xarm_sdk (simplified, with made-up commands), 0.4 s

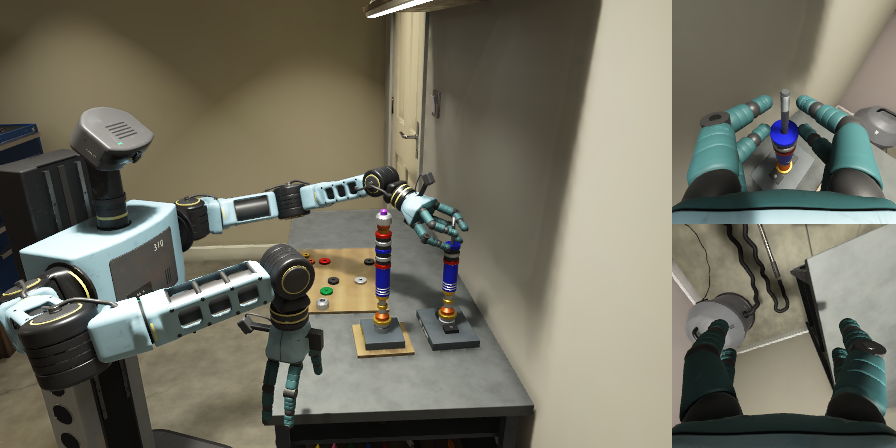R 529 -173 108, 0 0 -100, 0 100 0, 112, tips 19 -66 131, 19 66 131, -19 66 131, -19 -66 131. L 743 234 244, 83 -39 -39, -43 -90 -1, 23, tips 19 20 130, 19 -20 130, -19 -23 131, -19 24 131. Base. Camera 810 -774 658, -30 88 -36, 95 31 -2
right.set_servo_cartesian([529.4, -173.3, 108.1, 180.0, -0.1, -180.0])
right.set_gripper_position(850)
right.move_thumb(18.6, -65.8, 131.2)
right.move_index(18.6, 65.7, 131.2)
right.move_middle(-18.6, 65.7, 131.2)
right.move_ring(-18.6, -65.7, 131.2)
left.set_servo_cartesian([742.7, 234.1, 244.3, -179.2, -67.2, -26.1])
left.set_gripper_position(179)
left.move_thumb(18.6, 20.2, 130.3)
left.move_index(18.6, -19.5, 129.9)
left.move_middle(-18.6, -23.5, 130.8)
left.move_ring(-18.6, 24.4, 131.2)
base.move(0.0, 0.0, 0.0)

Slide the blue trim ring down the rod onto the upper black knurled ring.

right.set_servo_cartesian([529.4, -173.1, 108.1, 180.0, -0.2, -180.0])
left.set_servo_cartesian([743.1, 234.3, 243.4, -179.0, -67.3, -26.2])
left.set_gripper_position(337)
left.move_thumb(18.6, 29.9, 131.3)
left.move_index(18.6, -29.7, 131.4)
left.move_middle(-18.6, -30.0, 131.2)
left.move_ring(-18.6, 31.3, 131.1)
base.move(-0.1, 0.1, 0.0)
